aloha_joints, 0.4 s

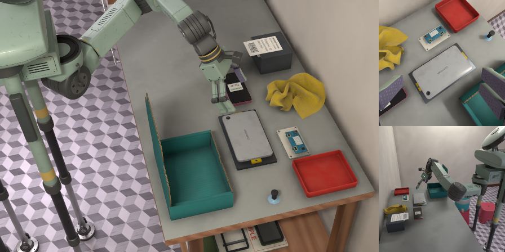R joints -40 104 67 116 87 83 -45, 690 -211 171, 40 -29 -87, -59 -81 0, 120. Torso joints 618. Base. Camera 328 -1313 1303, 13 67 -73, 97 -24 -5
[-0.702, 1.818, 1.166, 2.031, 1.523, 1.442, -0.778, 1.00, 0.618, 0.000, 0.000, 0.000]

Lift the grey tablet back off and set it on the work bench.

[-0.670, 1.750, 1.219, 1.909, 1.414, 1.501, -0.378, 1.00, 0.618, 0.000, 0.000, 0.000]
